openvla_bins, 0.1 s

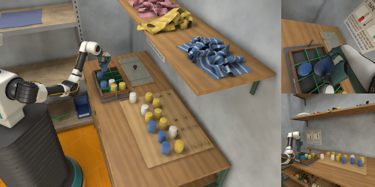R -272 -217 1703, 0 76 65, 48 -57 67, 44, tips 15 16 124, 24 76 125, 6 74 125, -10 43 56, -22 42 51. Base. Camera 1116, 0 -76 -65

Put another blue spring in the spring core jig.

118 122 139 128 124 126 78 128 128 128 128 128 128 128 128 128 128 128 128 128 128 128 128 128 128
